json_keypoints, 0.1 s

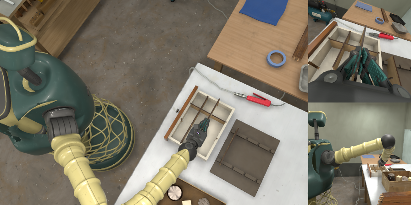R 734 -361 912, 63 54 -55, 65 -76 0, 5. Base. Camera 509 -656 2260, 1 35 -94, 95 -30 -11
{"arm": {"points": [657.8, -426.3, 978.1, 725.3, -351.6, 911.6, 741.7, -370.7, 911.6]}, "base": [0.0, 0.0, 0.000]}

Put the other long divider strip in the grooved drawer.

{"arm": {"points": [657.5, -426.7, 975.5, 726.2, -354.0, 908.4, 739.2, -369.2, 908.3]}}
